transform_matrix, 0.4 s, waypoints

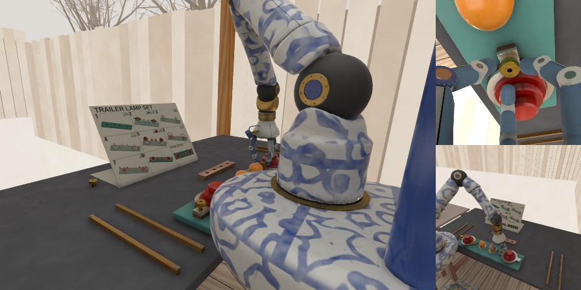R 300 -365 75, 0 -11 -99, 69 -72 8, 31, tips 0 -24 147, 20 11 146, -21 11 146. Base. Camera 0 419 319, 53 -82 -23, -83 -55 3
matrix: 0.725 0.689 0.002 0.300 0.685 -0.720 -0.109 -0.365 -0.074 0.080 -0.994 0.075; gripper: 0.031; thumb: 0.000 -0.024 0.147; index: 0.020 0.011 0.146; middle: -0.021 0.011 0.146
base: 0.000 0.000 0.000

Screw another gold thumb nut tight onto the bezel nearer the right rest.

matrix: -0.170 0.985 0.004 0.300 0.980 0.170 -0.108 -0.365 -0.107 -0.014 -0.994 0.075; index: 0.020 0.012 0.146; middle: -0.020 0.011 0.146
